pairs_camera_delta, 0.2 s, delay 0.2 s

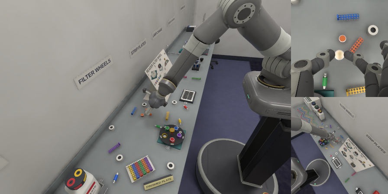R 19 89 945, -37 57 73, 44 -59 68, 19, tips 0 -23 176, 30 98 175, 0 20 178, -30 96 176. Camera 744, -9 -78 -62

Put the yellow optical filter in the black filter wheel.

position x=+36 y=+32 z=-51 rotation rx=-2.1 ry=-13.1 rz=-10.1 grip=-15 thumb thumb_x=+0 thumb_y=+7 thumb_z=-2 index index_x=+0 index_y=-1 index_z=+1 middle middle_x=+0 middle_y=-11 middle_z=-4 ring ring_x=+0 ring_y=-1 ring_z=+1
